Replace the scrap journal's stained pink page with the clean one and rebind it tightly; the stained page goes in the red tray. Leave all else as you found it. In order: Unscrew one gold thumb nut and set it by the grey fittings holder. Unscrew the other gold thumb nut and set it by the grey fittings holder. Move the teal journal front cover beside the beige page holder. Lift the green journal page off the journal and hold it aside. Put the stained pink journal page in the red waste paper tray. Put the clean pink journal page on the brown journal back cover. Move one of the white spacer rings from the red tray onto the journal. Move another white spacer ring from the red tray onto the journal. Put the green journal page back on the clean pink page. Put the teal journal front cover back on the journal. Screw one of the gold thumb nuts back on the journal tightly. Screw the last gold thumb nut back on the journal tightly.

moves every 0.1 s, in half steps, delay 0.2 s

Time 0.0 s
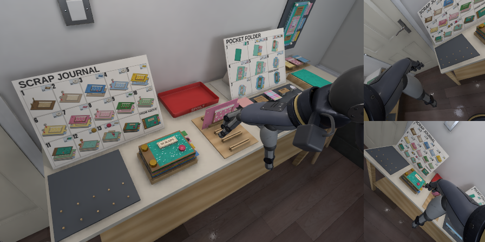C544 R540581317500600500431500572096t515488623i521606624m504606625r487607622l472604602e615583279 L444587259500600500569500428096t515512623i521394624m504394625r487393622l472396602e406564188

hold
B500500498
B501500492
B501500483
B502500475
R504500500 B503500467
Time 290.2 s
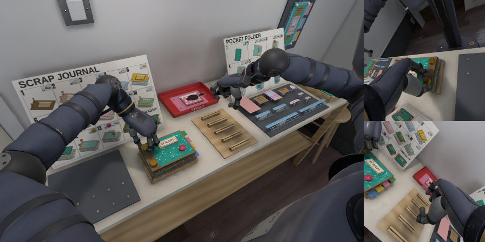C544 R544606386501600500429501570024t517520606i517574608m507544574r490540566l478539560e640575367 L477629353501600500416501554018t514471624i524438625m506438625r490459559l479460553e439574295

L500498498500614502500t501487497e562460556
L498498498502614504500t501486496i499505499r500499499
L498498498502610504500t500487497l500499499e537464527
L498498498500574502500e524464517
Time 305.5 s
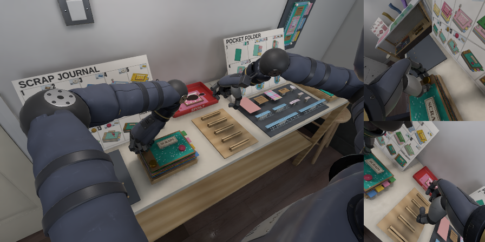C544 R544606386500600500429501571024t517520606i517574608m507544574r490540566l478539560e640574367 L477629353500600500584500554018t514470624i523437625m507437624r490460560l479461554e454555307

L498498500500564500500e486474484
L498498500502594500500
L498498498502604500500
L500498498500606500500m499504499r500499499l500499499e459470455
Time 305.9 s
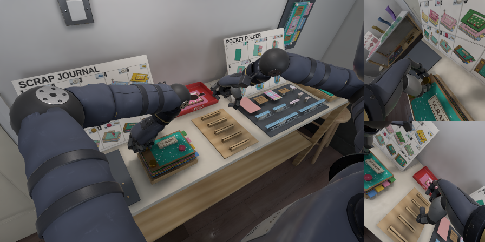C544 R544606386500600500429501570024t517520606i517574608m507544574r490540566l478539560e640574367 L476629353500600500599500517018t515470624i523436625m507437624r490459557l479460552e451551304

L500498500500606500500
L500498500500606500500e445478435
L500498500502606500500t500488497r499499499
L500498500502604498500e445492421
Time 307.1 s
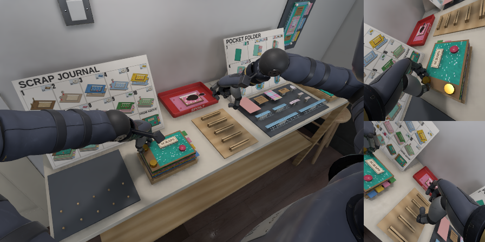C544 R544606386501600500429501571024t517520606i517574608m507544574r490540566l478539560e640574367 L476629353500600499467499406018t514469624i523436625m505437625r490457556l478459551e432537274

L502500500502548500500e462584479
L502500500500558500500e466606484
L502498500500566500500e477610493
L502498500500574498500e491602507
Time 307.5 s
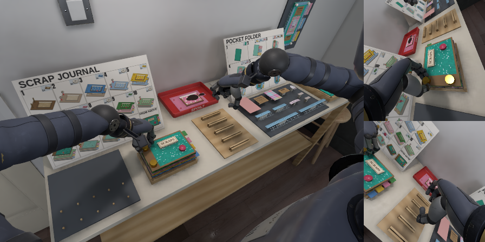C544 R544606386501600500429501570024t517520606i517574608m507544574r490540566l478539560e640574367 L476629353499600500436499423018t514469624i523436625m505437624r490457556l478459551e425553270

L500498498500588498500
L500498498500600500500
L502500498500604500500
L502500498500606500500
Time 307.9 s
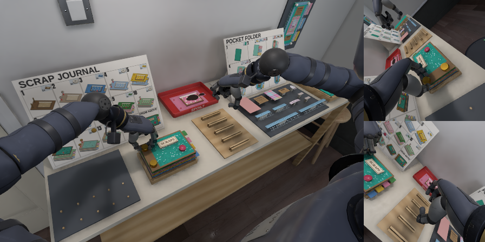C544 R544606386501600500429501571024t517520606i517574608m507544574r490540566l478539560e641574367 L476629353500600500403500475018t514469624i523436625m505437625r490457556l478459551e427570277

L502500498500606500500e558506586
Re500508500 L500500498500606502500e564486586
L500500498500606502500
L500500496500608502500e565486566
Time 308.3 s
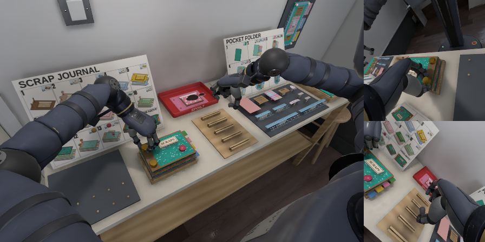C544 R544606386500600500429501571024t517520606i517574608m507544574r490540566l478539560e640575367 L476629353501600500413501550018t514470624i523437625m505437624r490457556l478459551e438571294

L500500496500608502500
L500498496500606504500
L498498498500606504500e541478529
L498498498500594502500e532458522
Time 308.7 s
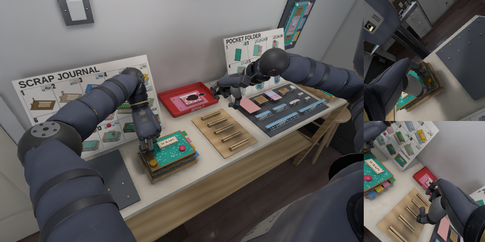C544 R544606386501600500429501571024t517520606i517574608m507544574r490540566l478539560e640575367 L477629353501600500473500596018t515471624i523437625m505438624r490457556l478459551e450570305

L498498498500554502500t499486496m501503498
L498498498500518504500
hold
hold
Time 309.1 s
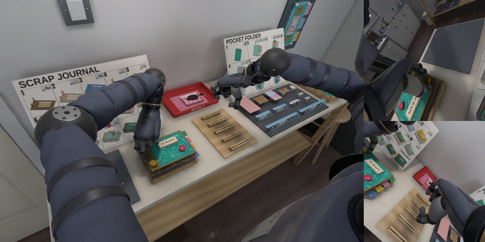C544 R544606386500600500429501570024t517520606i517574608m507544574r490540566l478539560e640575367 L477629353501600499516501599018t516471624i523437625m506438624r490457556l478459551e454564308

L500498498500500500500
Lt498486496
hold
hold
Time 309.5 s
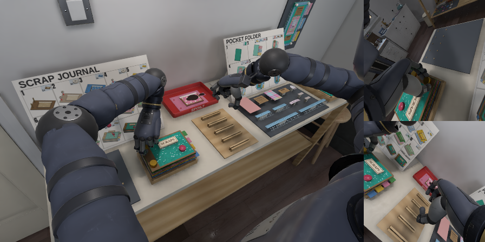C544 R544606386501600500429501570024t517520606i517574608m507544574r490540566l478539560e640575367 L477629353502600499517501599018t516471624i523437625m506438624r490457556l478459551e455565309

L498500498502486504500t498490497i500505498m500502499
L496500498502468504500t500497500i500502500m500501500
L496500498502436502500t501501500i500499500m500499500
Re500502500 L496502498502406502500t502502500i499497500m500498500e467512476
L496500500500390502500t502502500i500496500m500496500
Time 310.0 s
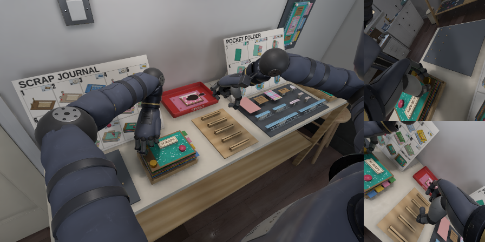C544 R544606386500600500429501570024t517520606i517574608m507544574r490540566l478539560e640575367 L477629353501600499501501600020t514472625i524437625m507438624r490457556l478459551e453566307

L494500499500386502500t501503499i500495500m500495500e441508453
L496500500500386502500m500497500
L496500498500388502500t500502500e428498427
L498500498500388502500m500499501r500502503l501502502
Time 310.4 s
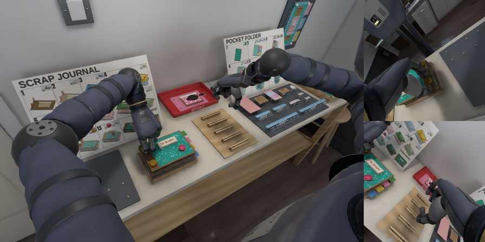C544 R544606386500600500429501570024t517520606i517574608m507544574r490540566l478539560e640575367 L477629353501600500430501571027t515475624i524432625m507434624r490457556l478459551e442568298

L498500500502386502500i500499500m500498501r500502506l501502505e436488412
L498500500502386500500m500498501r500502506l500501504
L498498500502388500500m500498501r500500503l500501503e455468418
L500500500502400500500r500500502l500500502
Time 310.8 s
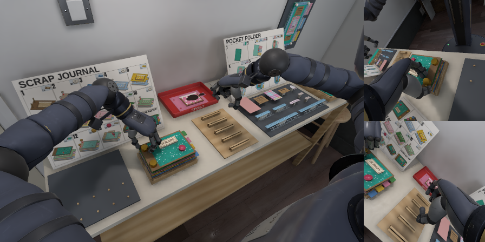C544 R544606386500600500429501570024t517520606i517574608m507544574r490540566l478539560e640575367 L477629353499600499400499497031t515477625i524431625m507432624r490460560l479461554e429566280

L500498500502412500500r500500502e487434456
L500500500502422500500l501500502
L500498500502434500500r500500502e511424491
L500500498502446498500r500500502l500500502
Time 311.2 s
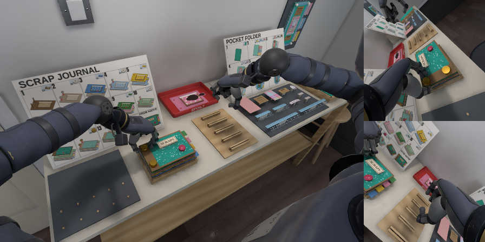C544 R544606386501600500429501570024t517520606i517574608m507544574r490540566l478539560e640575367 L476629353499600499425499433032t515477625i524430625m507430625r490460563l478461557e425554271

L500500498500450500500r500500502l500500502e519446508
L500500498498450500500e510472503
L502500500500446500500e494516497
L500500500500436500500e482554496
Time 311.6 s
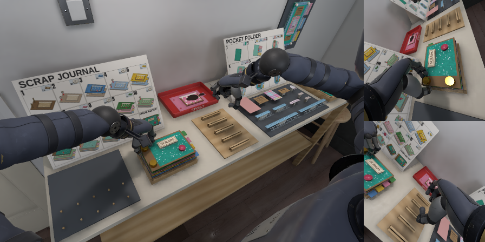C544 R544606386500600500429501570024t517520606i517574608m507544574r490540566l478539560e640575367 L477629353500600499458499409032t515477625i524430625m507430625r490460566l478461559e428543271

L498498502502430500500e485566504
L498498502502420500500e499556524
L500500502500404500500
L502500502500394500500
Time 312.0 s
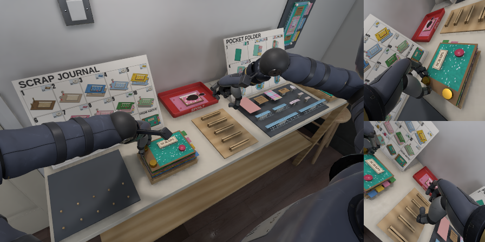C544 R544606386501600500429501570024t517520606i517574608m507544574r490540566l478539560e640575367 L476629353500600500504499400032t515477625i524430625m507430625r490460566l478461560e426555273

L502500502500390502500e553508591
L502500500498388502500e561500592
L500500500498388502500e564498584
L500500500498388502500e564506574
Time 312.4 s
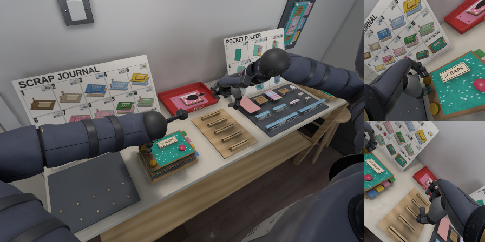C544 R544606386501600500429501571024t517520606i517574608m507544574r490540566l478539560e640575367 L476629353501600500573500431032t515477625i524430625m507430625r490460566l478461560e435558289

L502502498498390502500e569488567
L502502498498390500500e566480556
L500498500498388500500e557488545
L500498498498412500500e543492531
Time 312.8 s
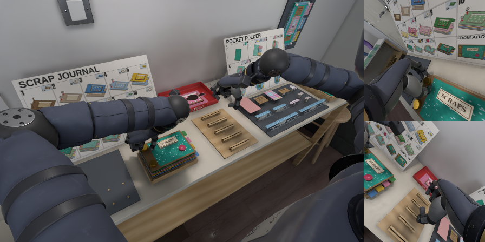C544 R544606386501600500429501570024t517520606i517574608m507544574r490540566l478539560e640575367 L476629353500600501600500506032t515477625i524430625m507430625r490460566l478461560e448556303

L500500500498456500500
L500500500
hold
hold
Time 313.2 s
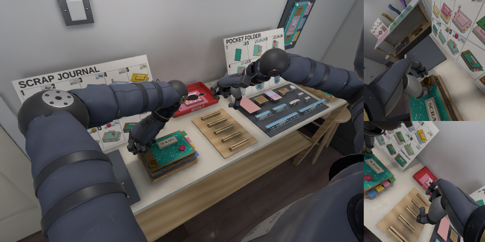C544 R544606386501600500429501570024t517520606i517574608m507544574r490540566l478539560e640575367 L476629353500600500584500554032t515477625i524430625m507430625r490460566l478461560e454555307

Lt500494500i500507500m500505500
Li500509500
Lt500494500i500504500m500505500
L500500500t500495500i500504500m500505500
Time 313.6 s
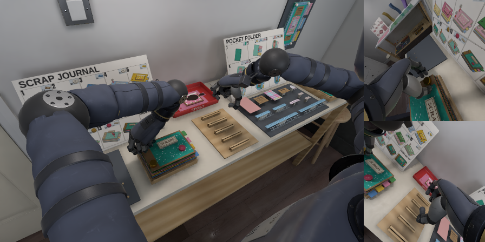C544 R544606386500600500429501570024t517520606i517574608m507544574r490540566l478539560e640575367 L476629353500600500584500554026t515474625i524433625m507433625r490460566l478461560e454555307

Lt500494498i500502499m500502499
Lt501486496i499507498m499505498r500500497l501500498
Lt502481493i498509497m499507496
Li498509497l501500497
